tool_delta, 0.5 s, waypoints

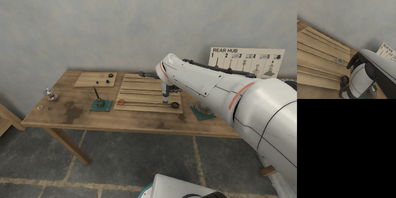R 106 495 496, 2 100 1, 35 -2 94, 35, tips 22 28 166, 22 107 168, 9 62 105, -14 57 94, -31 55 85. Base. Camera 604, 0 72 69, 100 0 0

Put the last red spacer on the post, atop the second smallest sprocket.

R690454524499502473497t500502494i500498494m500500500r500500500l500501500 B500500500
